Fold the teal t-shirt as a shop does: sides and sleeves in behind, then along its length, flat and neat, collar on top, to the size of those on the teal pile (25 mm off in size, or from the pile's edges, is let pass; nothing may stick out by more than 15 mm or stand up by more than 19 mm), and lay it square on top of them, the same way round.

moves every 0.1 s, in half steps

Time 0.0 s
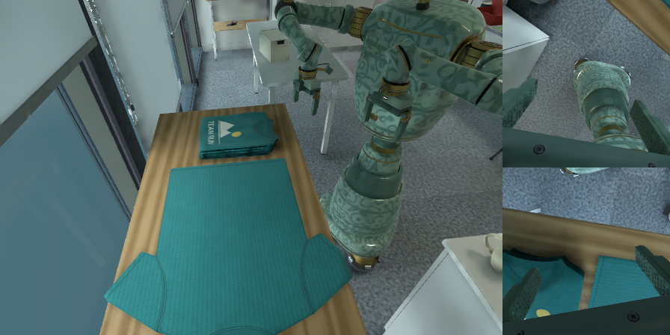C543 R547653498500600500547500412110e531582567 L594632428500600500452500588110e648586380

hold
R500500500500502500500 L503500499500502500500
R500500500500506500497 L504502497500506500497
R501500503500510500500 L507506492500510500500
R500500504500514500500 L510508490500514500497
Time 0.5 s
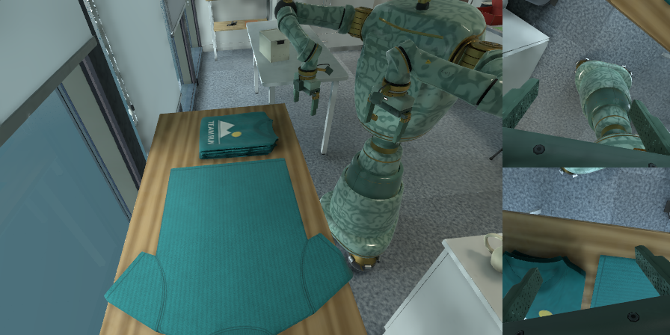C543 R547653498500600500544500410110e531582567 L595633427500600500456500590107e649587379

R498502503500518500500 L514510487500518500500
R498502503500522500493 L516514484500522500496
R498504503500528500500 L518518480500528500500
R497504505500532500496 L520518477500532500496
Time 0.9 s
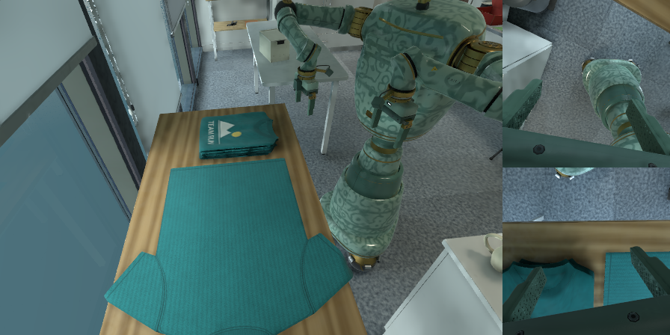C543 R546654499500600500529500404100e531583568 L598636423499600500471499596100e655590378

R497506505500534500500 L523520476500534500500
R497504505500536500496 L524522474500536500496
R497504505500536500500 L524522474498536499500
R497504505500536500495 L524520474498536499495
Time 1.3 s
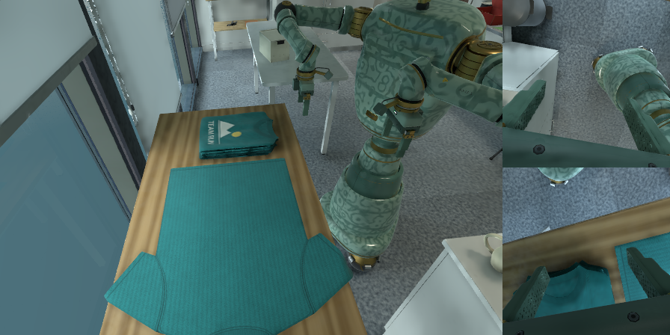C543 R545655500500600500503500400092e531585569 L603640418500600500497500600092e662595377

R497506505500536500500 L524520474500536500500
R497506505500536500496 L524522474500536500496
R497504505500534500500 L524522474500536500500
R496504507500534500496 L524522474500536500496
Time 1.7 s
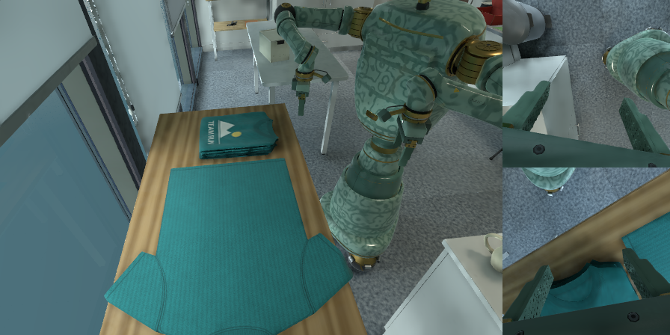C543 R544656501501600500477500403083e531588571 L607645412500600500523500597083e671598377

R496504507500536500500 L524520474500536500500
R497504505499536502496 L523520476500536500496
R497504505501536503500 L523520476500536500500
R497506505502536501496 L524522474498536499496
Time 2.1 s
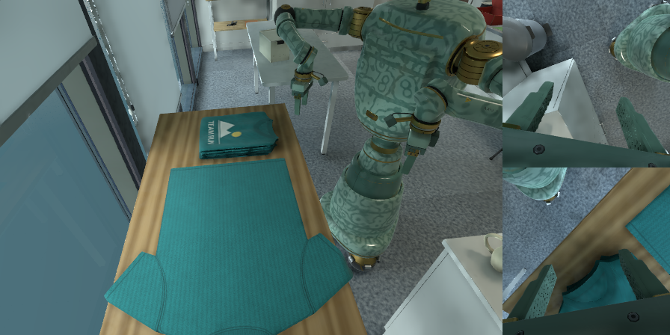C543 R544657502500600500452500412075e531589572 L612650407500600501548500588075e679599378

R497506505500534500500 L524522474498534499500
R497504505500534500496 L524522474500534500496
R497504505500536500500 L524520474500536500500
R497504505500536500496 L524520474500536500496
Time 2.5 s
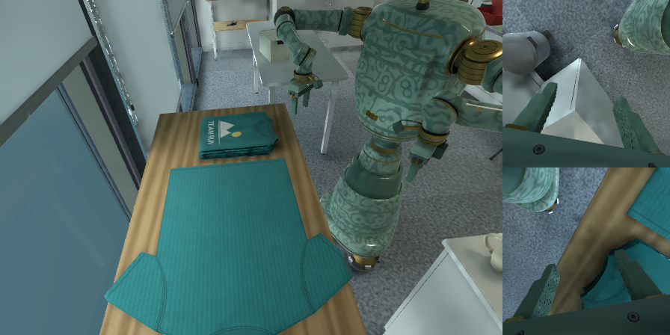C543 R543658503500600500431500428067e531591573 L617654401500600500569500573067e686599380

R497504505500532500500 L522520478500532500500
R497504505500528500500 L519518478500530500500
R498504503500524500500 L516514484500526500500
R498502503500520500500 L515510485500520500500
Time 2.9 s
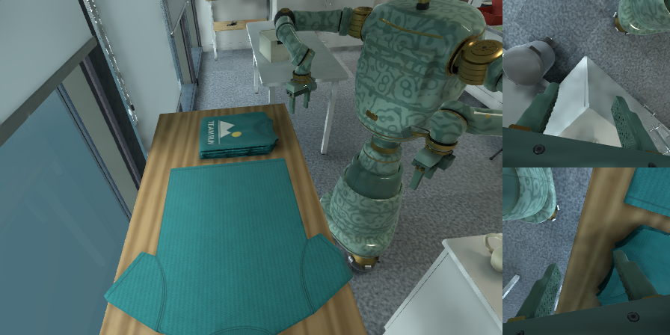C543 R542660504500600500417500444063e531593574 L621658397500600500583500556063e692598381

R498502503500516500500 L510508490500516500500
R499500502500510500497 L507506492500510500497
R500500500500506500500 L505504496500506500500
hold
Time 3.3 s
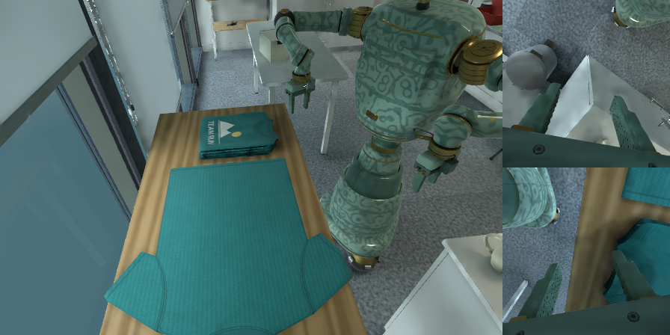C543 R542660505500600500412500452060e531594575 L622660395500600500588500548060e694597382

hold
hold
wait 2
B503504496
B507510490
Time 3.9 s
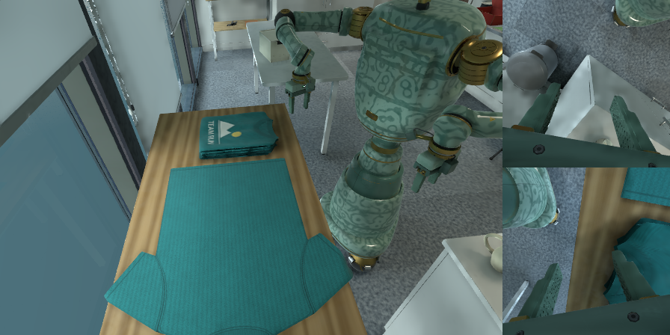C543 R542660505500600500412500453060e531594574 L621660394500600500588500547060e693597381

B512517484
R499500497500500500500 B516523478
B520528473
B524532468
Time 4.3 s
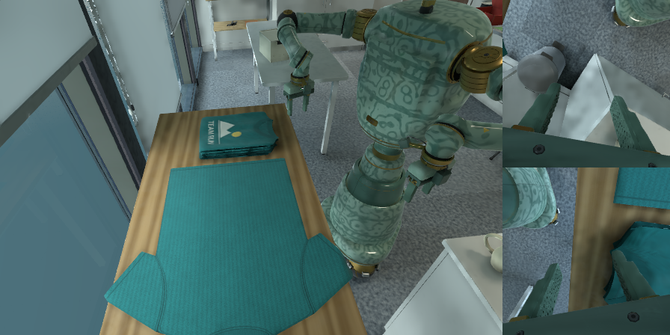C543 R540660499500600500409500459060e534594571 L612660383500600500591500541060e684597368

B527536464
L498500499 B529539460
B531542459
B531542458
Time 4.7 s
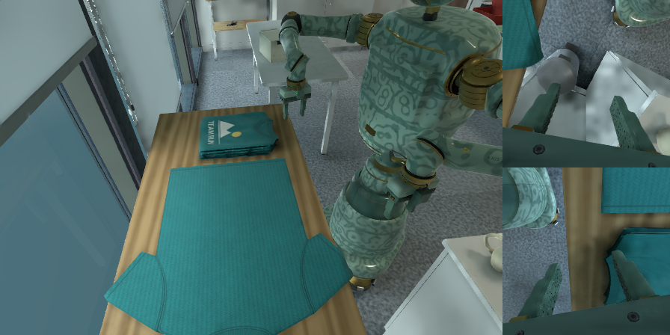C543 R535660491500600500405500470060e537594564 L593660368500600500595500530060e663597345

B531542459
B530540460
B528538462
B525534466
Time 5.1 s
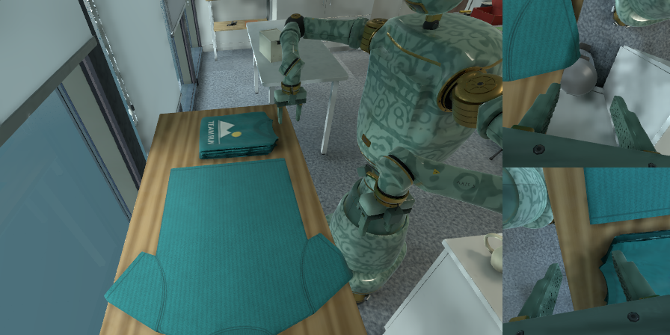C543 R530660484500600500402500481060e541594555 L573660355500600500598500519060e640597323

B522530470
B518525475
B514520481
B510514487
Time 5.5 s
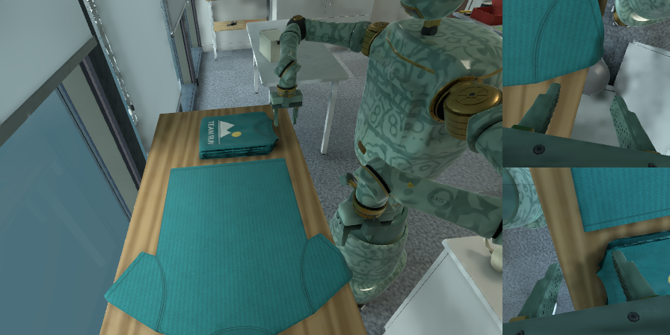C543 R526660480500600500401500488060e542594550 L561660348500600500599500512060e623597311

hold
hold
hold
hold
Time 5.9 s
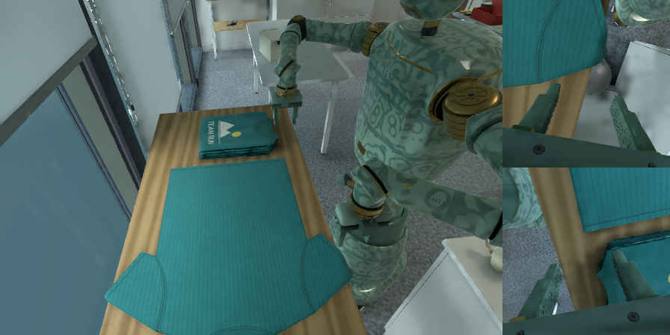C543 R526660480500600500401500488060e542594549 L560660348500600500599500512060e621597310

hold
hold
hold
R502506501 L501506503
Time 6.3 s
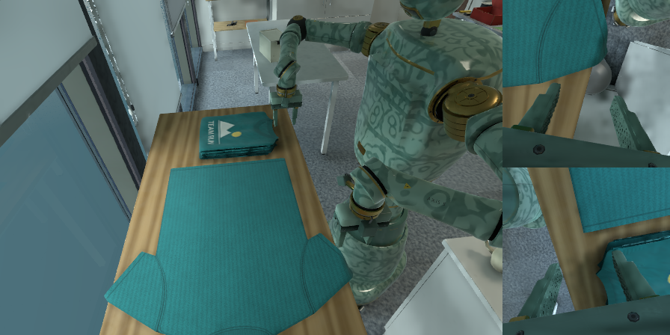C543 R526660480500600500401500488060e542594549 L560660348500600500599500512060e621597310

R500516500500500500497 L499516502500500500497
R497530498 L499530502
R497542498500500500496 L499540502500500500497
R496550500 L500548504
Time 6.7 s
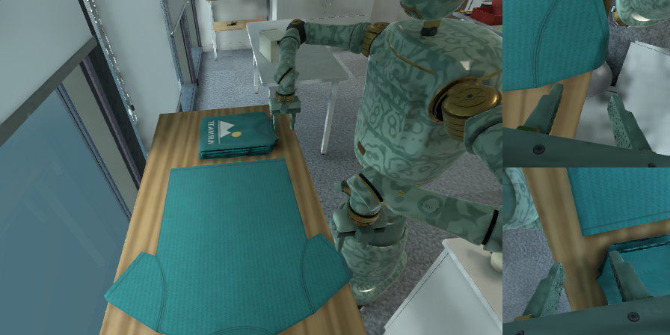C543 R525667480500600500401500488053e542597548 L559667348500600500599500512054e620599310

R496554500500500500497 L500554504499500502497
R495556497 L498556503
R497556498499500502497 L498556503500500500497
R496556500 L500554504
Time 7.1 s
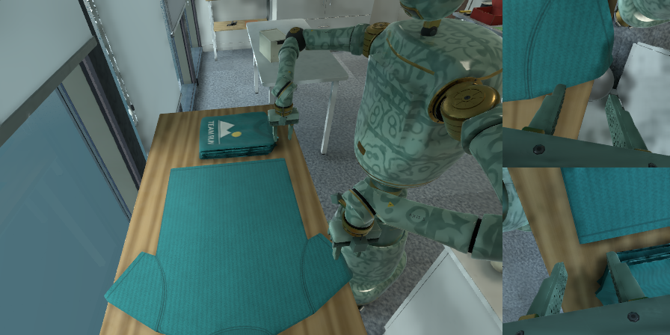C543 R524679480500600500401500488047e541604547 L559679349500600500599500512048e617603310

R496554500500498500497 L498554503500500500497
R495554497 L498554503
R495554497499500502497 L498554503
R497552498 L500550504499498502500
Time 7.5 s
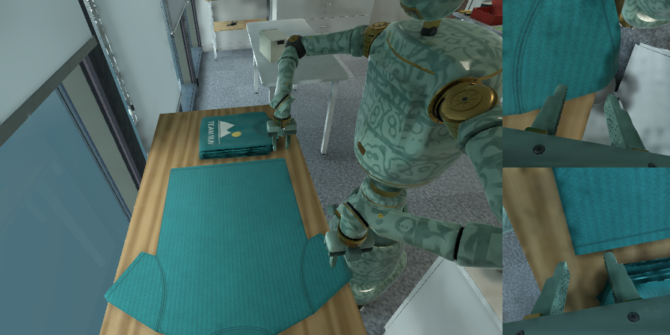C543 R523691479500600500401500488041e541610544 L558691350500600500599499512045e614608311

R496546500 L500544504499498502497
R497534498 L500534504
R498522499 L499522502
R500510500 L499510502
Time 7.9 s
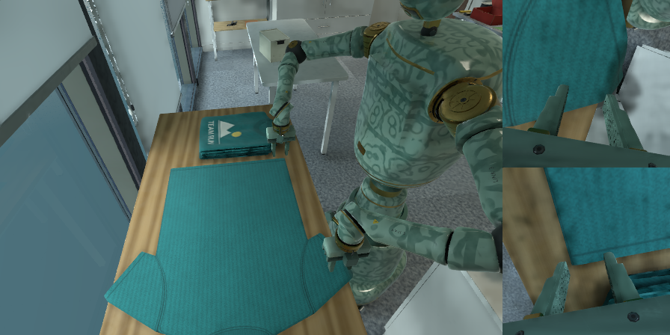C543 R522698479500600500401500488041e542615542 L558697351500600500599500513042e612612312

L500502500
hold
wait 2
R500504500 L500504500
R500510500 L500510500
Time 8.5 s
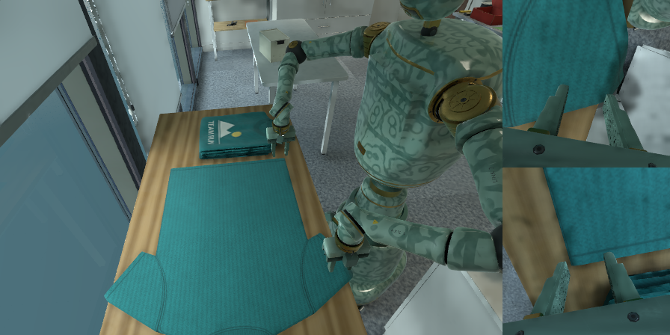C543 R522698479500600500401500488041e542615542 L558698351500600500599500513042e612612312

R502516501 L498514499
R501518503 L498518499
R501520503 L498520499
R501520503 L498520499
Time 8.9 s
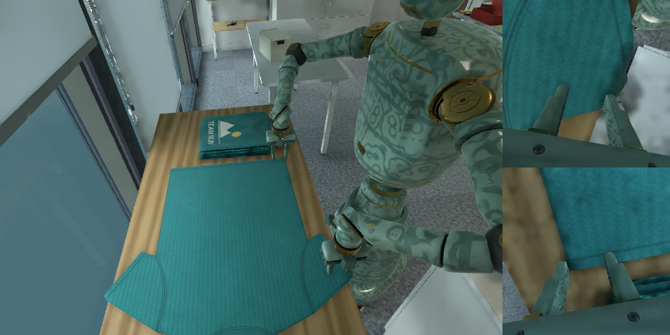C543 R522702479500600500401500488041e542617542 L557701350500600500599500513042e610614313

R502516501 L498516499
R502512501 L499512497
hold
hold
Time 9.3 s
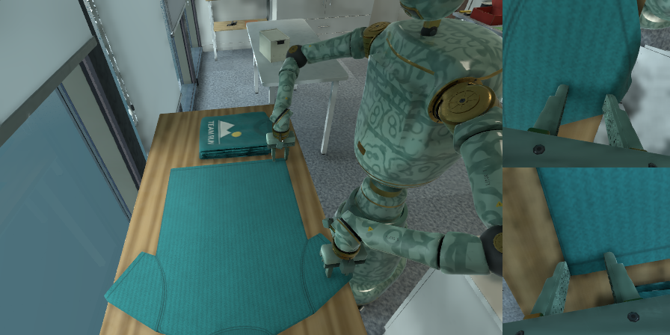C543 R522705479500600500401500488041e542619541 L557705350500600500599500513042e610615314

hold
hold
R500502500 L502502501
R500504500 L502506501
R500504500
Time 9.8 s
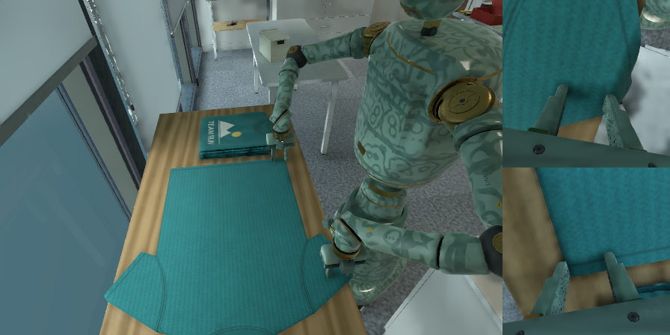C543 R522706480500600500401500488041e542619541 L557706350500600500599500513042e610616314

hold
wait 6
R500502500 L500500500
L500502500
R502502501
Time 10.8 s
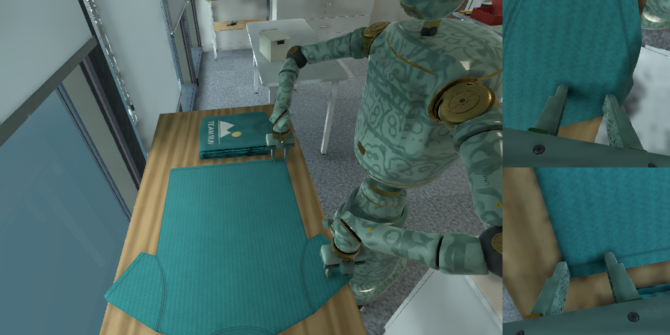C543 R522706479500600500401500488041e542619541 L557706350500600500599500513042e610616314

hold
R502500501498500499497 L500500500
hold
R500500500500500500500
